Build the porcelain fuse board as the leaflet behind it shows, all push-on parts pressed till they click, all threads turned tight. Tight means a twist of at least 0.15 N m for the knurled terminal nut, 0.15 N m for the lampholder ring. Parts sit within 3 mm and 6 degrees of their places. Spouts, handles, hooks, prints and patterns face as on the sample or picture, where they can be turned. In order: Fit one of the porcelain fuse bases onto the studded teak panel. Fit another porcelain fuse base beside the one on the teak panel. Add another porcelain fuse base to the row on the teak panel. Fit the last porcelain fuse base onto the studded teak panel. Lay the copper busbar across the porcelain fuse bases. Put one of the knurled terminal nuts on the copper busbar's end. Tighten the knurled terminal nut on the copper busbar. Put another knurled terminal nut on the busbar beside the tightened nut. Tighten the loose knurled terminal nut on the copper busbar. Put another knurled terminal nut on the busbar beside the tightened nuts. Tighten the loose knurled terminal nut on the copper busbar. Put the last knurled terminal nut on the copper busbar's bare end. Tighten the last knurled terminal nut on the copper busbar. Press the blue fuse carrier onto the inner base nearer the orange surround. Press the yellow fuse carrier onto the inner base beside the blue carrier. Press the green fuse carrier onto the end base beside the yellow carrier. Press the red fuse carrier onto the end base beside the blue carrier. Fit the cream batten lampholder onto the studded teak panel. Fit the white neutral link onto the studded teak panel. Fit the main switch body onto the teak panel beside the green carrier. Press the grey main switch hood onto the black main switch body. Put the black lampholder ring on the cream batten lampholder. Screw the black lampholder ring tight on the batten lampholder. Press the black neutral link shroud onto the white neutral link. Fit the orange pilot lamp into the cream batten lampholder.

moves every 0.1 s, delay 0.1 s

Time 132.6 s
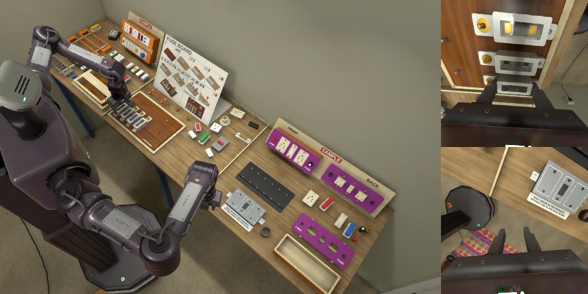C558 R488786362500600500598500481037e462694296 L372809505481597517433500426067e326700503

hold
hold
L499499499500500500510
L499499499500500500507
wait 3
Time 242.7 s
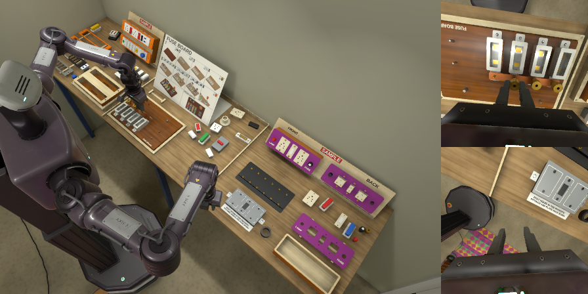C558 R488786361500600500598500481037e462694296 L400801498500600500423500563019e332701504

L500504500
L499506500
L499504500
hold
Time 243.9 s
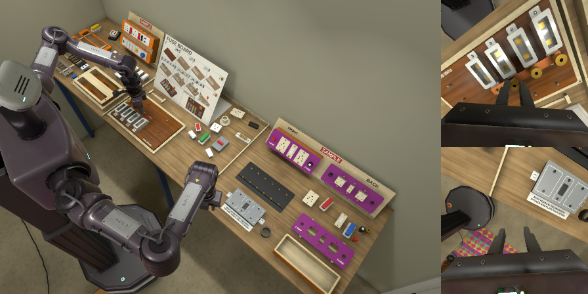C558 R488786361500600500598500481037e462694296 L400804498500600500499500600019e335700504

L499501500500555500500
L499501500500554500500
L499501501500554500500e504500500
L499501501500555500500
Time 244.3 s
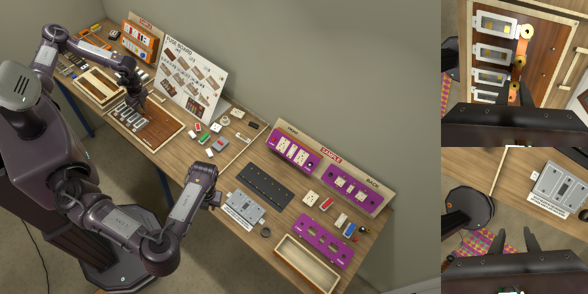C558 R488786361500600500598500481037e462694296 L400804498500600500573500568019e336698504

L499501501500555500500e503503500
L499501501500554500500
L499501501500554500500
L500501502500554500500
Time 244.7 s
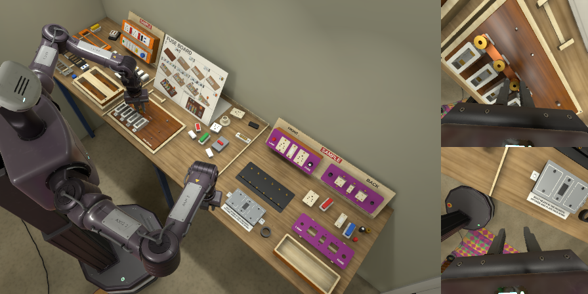C558 R488786361500600500598500481037e462694296 L400804498500600500600500493019e336698504

L500501502500554499500e502503500
L500501502500555499500
L500501501500555499500
L501501501500554499500e502503500
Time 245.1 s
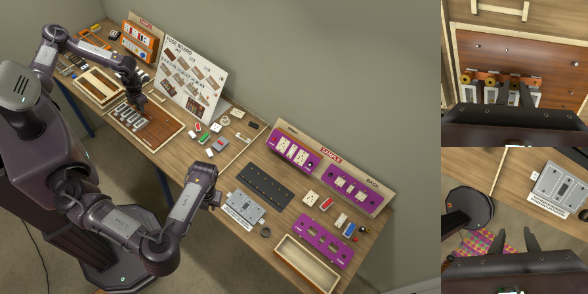C558 R488786361500600500598500481037e462694296 L400804498499600500570500429019e336698504

L501501501500554499500
L501501501500554499500
L501501501500554499500e502503500
L501501500500555499500
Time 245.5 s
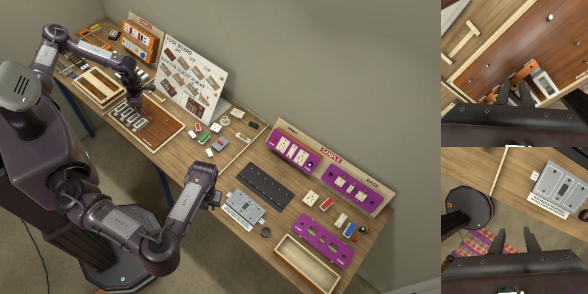C558 R488786361500600500598500481037e462694296 L399804498499600500486500401019e336698504

L501501500500555499500
L501501500500554499500e502501500
L501501500500554499500
L501501500499554500500
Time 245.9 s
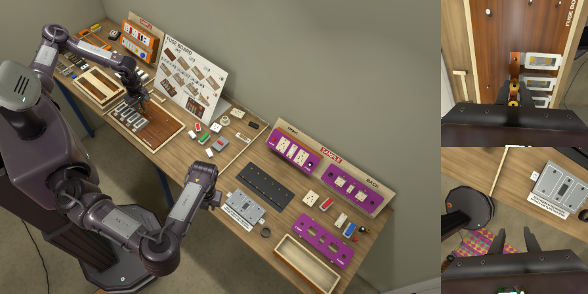C558 R488786361500600500598500481037e462694296 L400804499500600501418500443019e336698504

L501501499500551500510
L500501499500532499509
hold
L500500499499502500500
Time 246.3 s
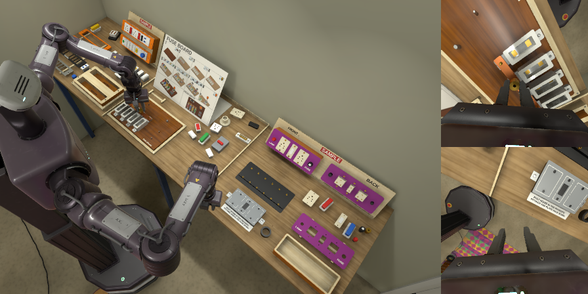C558 R488786361500600500598500481037e462694296 L400804499500600500401500488025e336697504

hold
hold
hold
hold
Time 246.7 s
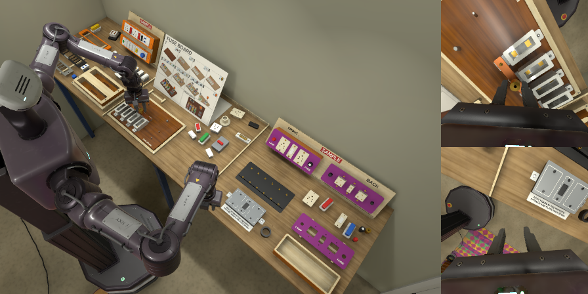C558 R488786361500600500598500481037e462694296 L400804499500600500401500489028e336697504

hold
L499500500500475500500
L499500500500450500500
L499500499500441500500
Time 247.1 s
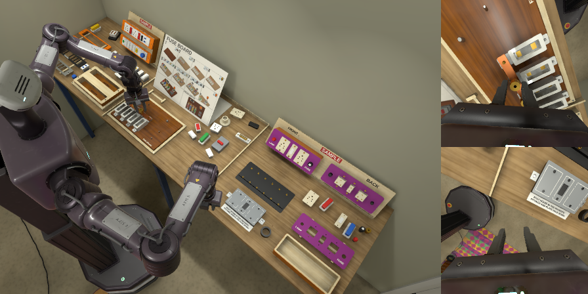C558 R488786361500600500598500481037e462694296 L400804499500600500407500464028e336698504

L499499499500441500500e501506499
L499499500501441500500
L499500500501440500500
L499500499500440500500e501504501
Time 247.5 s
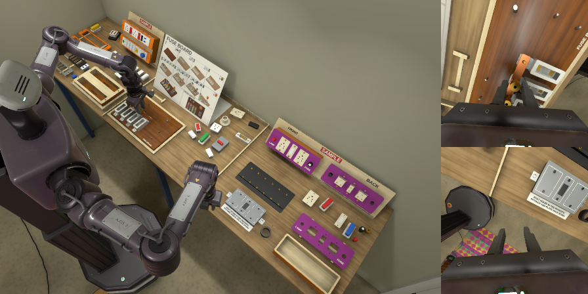C558 R488786361500600500598500481037e462694296 L400804499500600500481500402028e334702504

L499499499500441500500
L499499499500441500500
L499500500500441500500
L499500500500441500500
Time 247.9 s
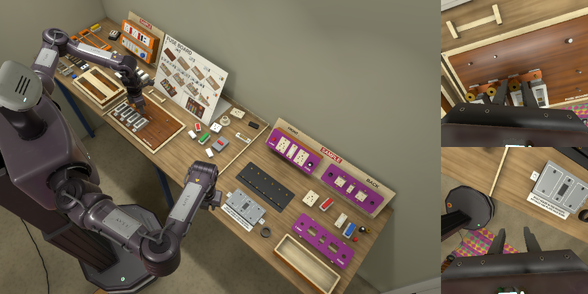C558 R488786361500600500598500481037e462694296 L400804499500600500565500424028e333704504

L499499500500441500500e501502500
L499499499500440500500
L500499499500440500500
L499500500500441500500
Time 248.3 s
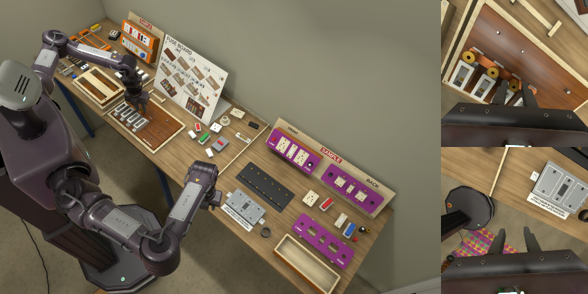C558 R488786361500600500598500481037e462694296 L400804498500600499600500504028e333706504

L499500500501441500500
L499500500500440500500e501502500
L499499499500441500500
L499499499500441500500
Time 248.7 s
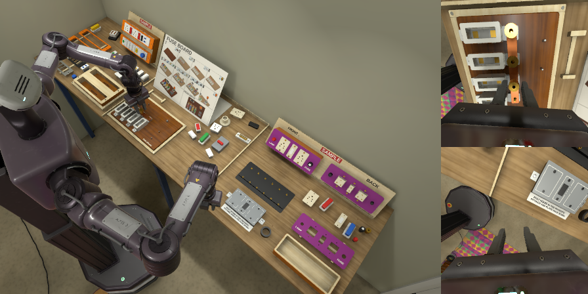C558 R488786361500600500598500481037e462694296 L400804499500600500560500580028e332707504

L499500499500441500500
L499499500500440500500
L499499500500440500472
L499500499500441500500e502502500
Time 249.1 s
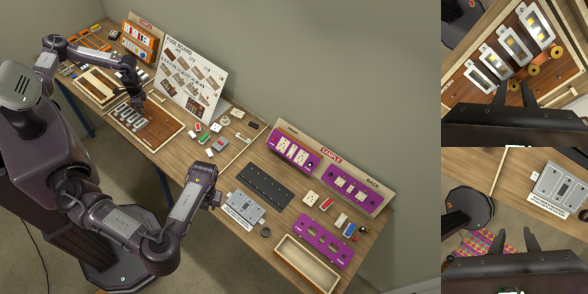C558 R488786361500600500598500481037e462694296 L400804499500600500474500597028e331710503

L499500499500445500500
L500499500500465500500
hold
hold
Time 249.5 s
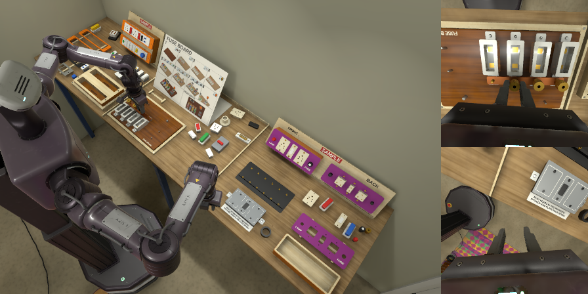C558 R488786361500600500598500481037e462694296 L400804498500600500429500570021e331711503

hold
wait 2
L500499500500523499500
L500499500500546499500
L500499500500555500500
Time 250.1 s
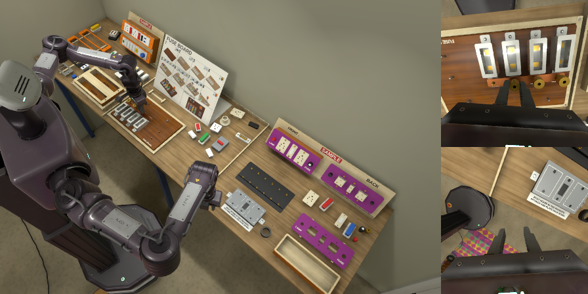C558 R488786361500600500598500481037e462694296 L400804498500600500456500590021e331710503

L500499500500555500500e504494501
L500499500500554499500
L500499500500554499500
L500499500500555500500
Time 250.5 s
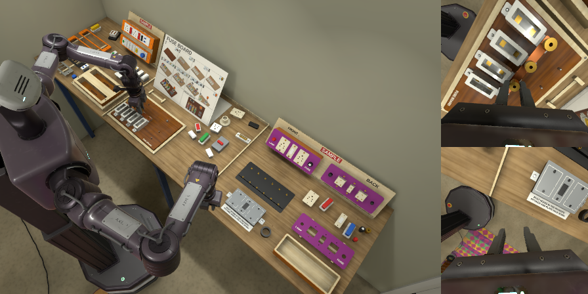C558 R488786361500600500598500481037e462694296 L400804498500600500536500593021e332709504

L500499500500554500500e504493501
L500499500500554499500
L500499501500554499500
L500499501500554500500
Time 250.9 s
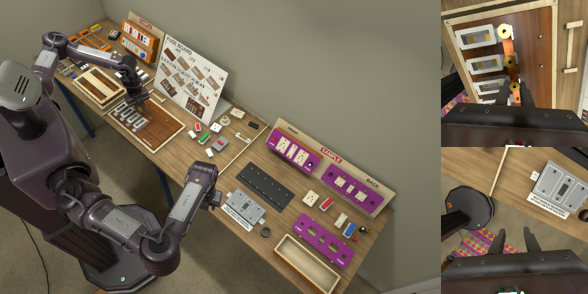C558 R488786361500600500598500481037e462694296 L400805498500600500593500538021e332707504

L500499501500554500500
L500499501500554499500
L500498501500554499500e505492501
L500498501500554500500
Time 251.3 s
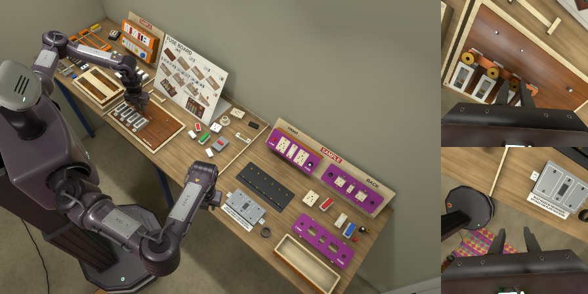C558 R488786361500600500598500481037e462694296 L400805498500600500591500458021e333705504

L500498501500554499500
L500498501500554499500
L500498501500554499500
L500498500500554499500
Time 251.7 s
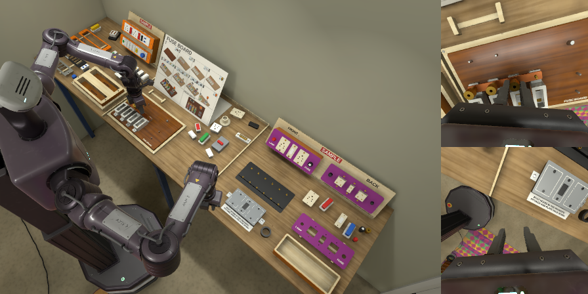C558 R488786361500600500598500481037e462695296 L400805498499600500541500409021e334703504

L500498500500554499500e505493500
L500498500500554499500
L500498500500554499500
L500498500500554499500
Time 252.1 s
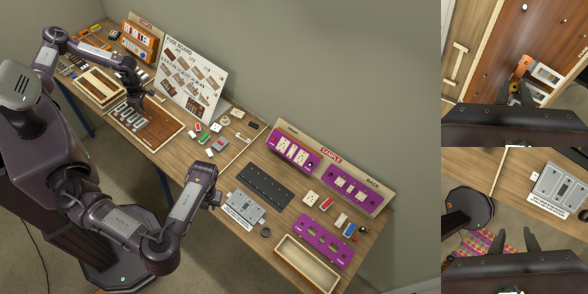C558 R488786361500600500598500481037e462694296 L400805498500600500452500412021e335700504

L500498500500554500500
L500498500500554500500e506491500
L500498500500551500510
L500498500500532500508
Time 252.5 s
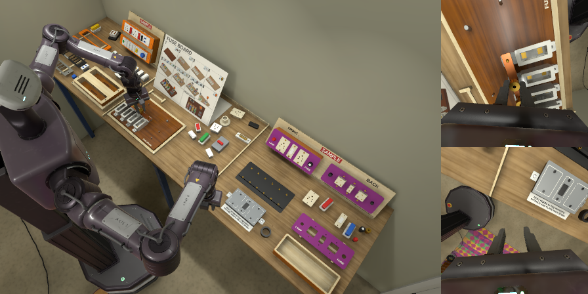C558 R488786361500600500598500481037e462694296 L400805498500600500404500473021e336698504

hold
hold
hold
L499499499500500500500
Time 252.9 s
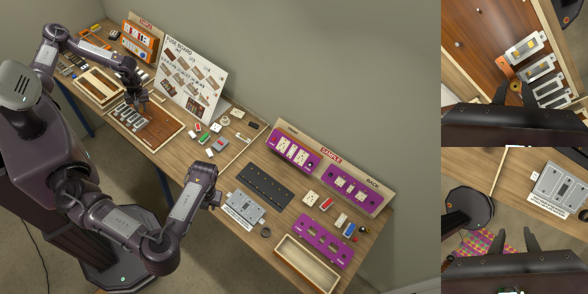C558 R488786361500600500598500481037e462694296 L400804499500600500402500482029e336697504

hold
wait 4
L498500500
hold
hold
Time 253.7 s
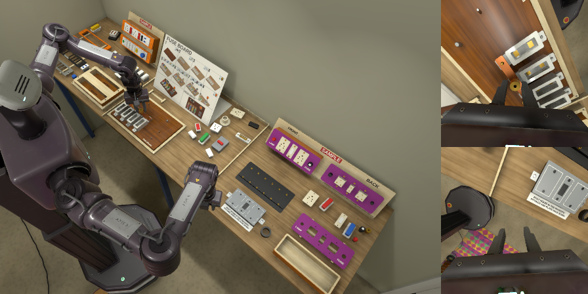C558 R488786361500600500598500481037e462694296 L400804499500600500402500482029e336697504

hold
L499499499500475500500
L499499499500450500500
L499500499500442500500
L499500500500441500500e500505500
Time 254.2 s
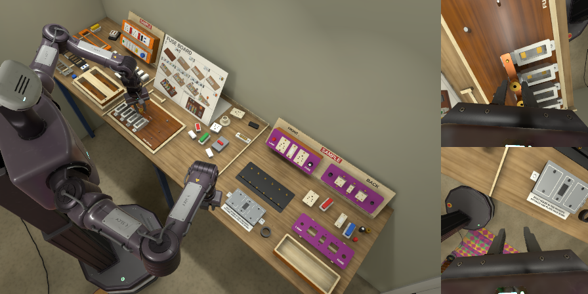C558 R488786361500600500598500481037e462694296 L400804498500600500421500439029e335700504

L499499500500440500500
L499499500500440500500
L498500499500441500500
L499499499500441500500e499505500
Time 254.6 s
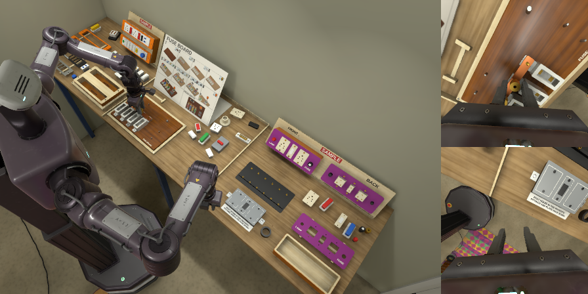C558 R488786361500600500598500481037e462694296 L400804499500600500498500400029e334703504

L499499500501441500500
L499499500501440500500
L499500499500440500500e501504500
L499500499500441500500
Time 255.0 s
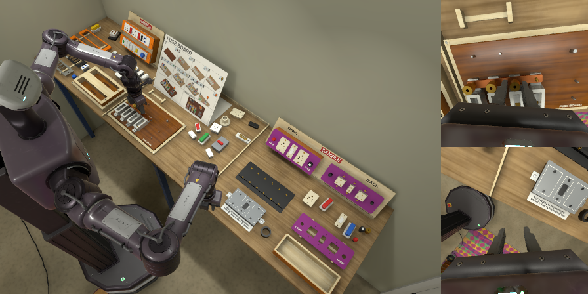C558 R488786361500600500598500481037e462694296 L400804499500600500577500436029e333705504

L500499500500441500500
L499499500500440500500
L499499500500440500500e501502500
L499500499500441500500
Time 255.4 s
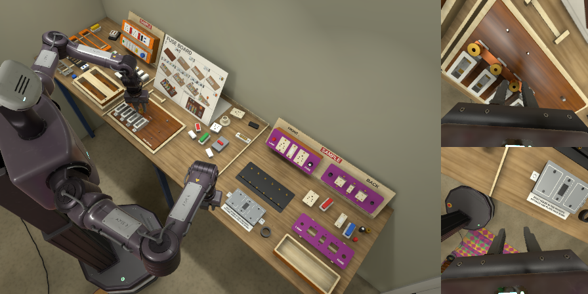C558 R488786361500600500598500481037e462694296 L400804499500600500598500521029e332706504

L499499499500441500500
L499499499500440500500
L499500500500441500500
L499500500500441500500e502502500
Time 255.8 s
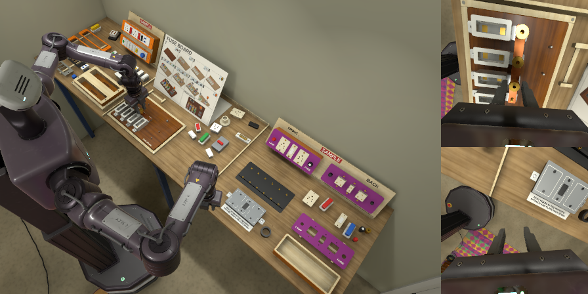C558 R488786361500600500598500481037e462694296 L400804498500600500545500589029e331709503

L499499500500441500500
L500499499500441500471
L499500499500440500500
L499499499500444500500
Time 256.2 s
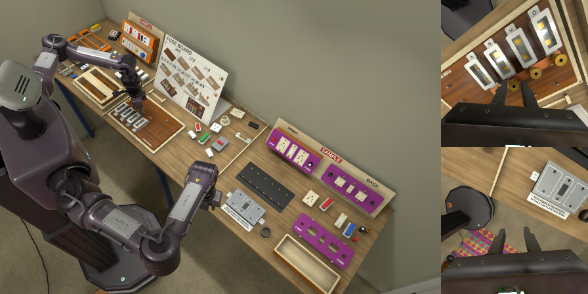C558 R488786361500600500598500481037e462694296 L400804499500600500459500591029e331710503

L499499499500465500500
hold
L499500500
hold
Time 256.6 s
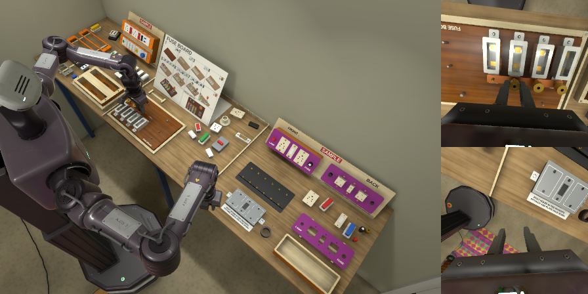C558 R488786361500600500598500481037e462694296 L400804498500600500425500566020e330711503

hold
L499500500500500500500
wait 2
L499500500500523500500e504495501
L499500500500546500500
L499500500500554500500
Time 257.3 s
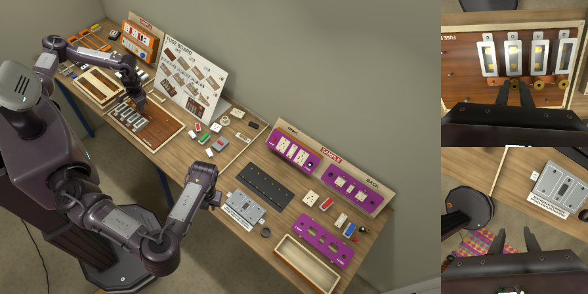C558 R488786361500600500598500481037e462694296 L400804498500600500451500587020e331710503

L499500500500555500500
L499500500500555500500
L499500500500555500500
L499500500500555500500e504493501
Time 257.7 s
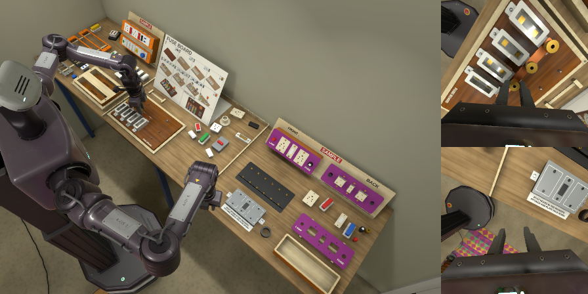C558 R488786361500600500598500481037e462694296 L400804498500600500531500595020e331709503

L499500500500555500500
L499500500500554500500
L499500500500554500500
L499500500500555500500
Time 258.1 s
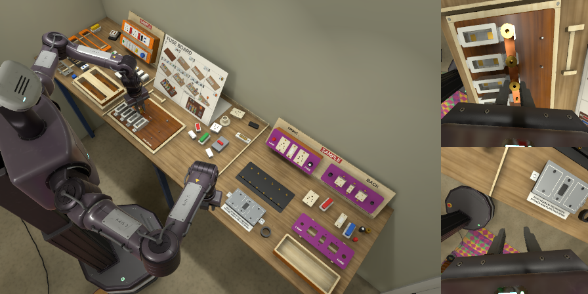C558 R488786361500600500598500481037e462694296 L400804498500600500591500542020e332707504

L499499500500555500500
L499499500500555500500e506493501
L499499501500555500500
L499499501500555500500
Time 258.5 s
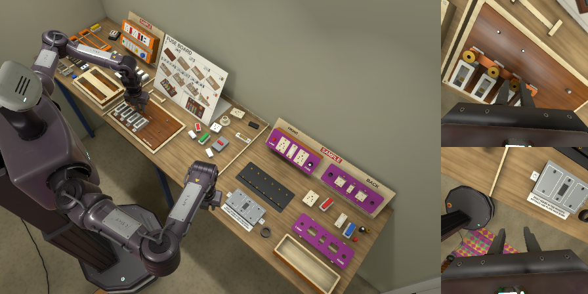C558 R488786361500600500598500481037e462695296 L400804498500600500592500461020e333705504

L499499500500554500500
L499499500500554500500
L499499500500555500500e506494500
L499499500500555500500
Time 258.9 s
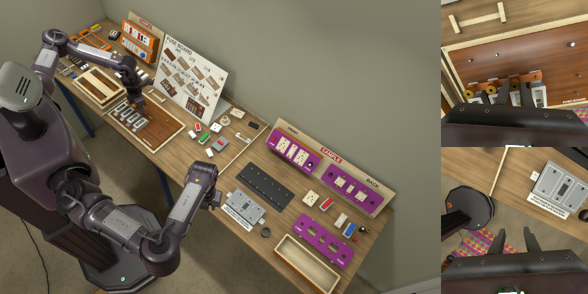C558 R488786361500600500598500481037e462694296 L400804498499600500534500406020e334703504

L500499500500555499500
L500499500500555499500
L499499500500554500500e506492500
L499499500500554500500
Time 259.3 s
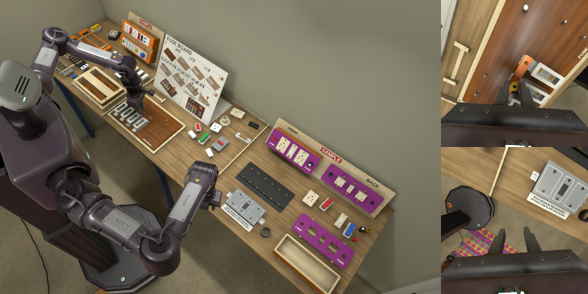C558 R488786361500600500598500481037e462694296 L400804498500600500454500411020e335700504

L499499500500555500500
L499499500500555500500
L499499500500551500510
L499499500500532500508
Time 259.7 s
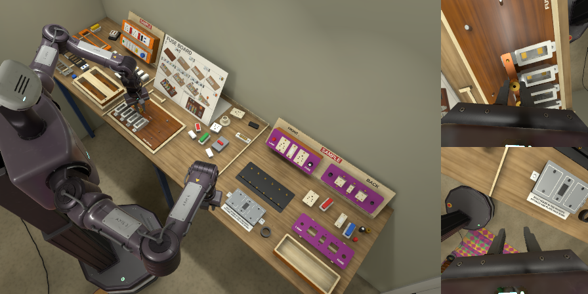C558 R488786361500600500598500481037e462694296 L400804498500600500404500472020e335698504

L499499500500512500500
hold
hold
hold
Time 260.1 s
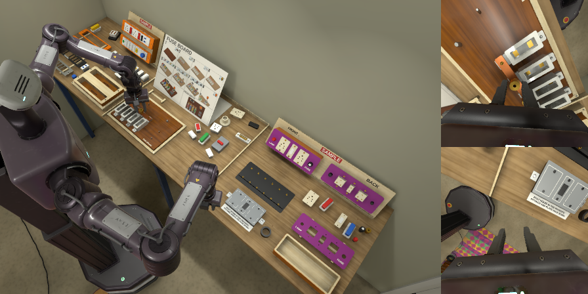C558 R488786361500600500598500481037e462694296 L400804499500600500402500482028e336698504

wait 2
L499499499500475500500e502501500
L499499499500450500500
L499500499500441500500
L499500500500440500500
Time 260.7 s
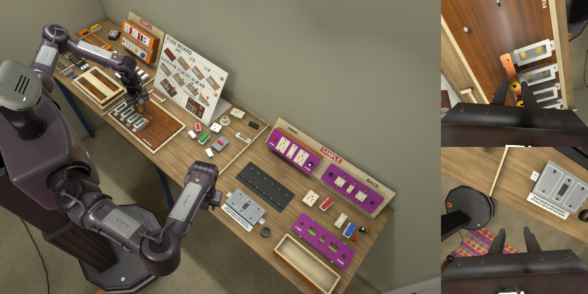C558 R488786361500600500598500481037e462694296 L400804498500600500421500439028e335700504

L499499500500440500500e500505501
L499499500500441500500
L499500499500441500500
L499500499500440500500e500505500
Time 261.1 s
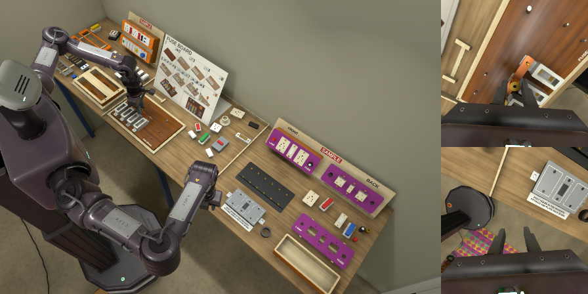C558 R488786361500600500598500481037e462694296 L400804499500600500498500400028e334703504

L499499500501440500500
L499499500501441500500
L499500499500441500500
L499499500500441500500e501504500
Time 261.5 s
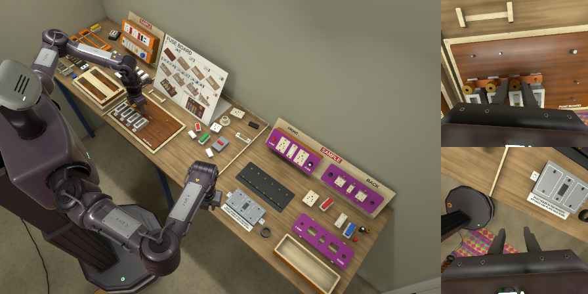C558 R488786361500600500598500481037e462694296 L400804498500600500577500436028e333705504

L499499500500441500500
L500499500500441500500
L499500499500440500500e501503500
L499500499500440500500
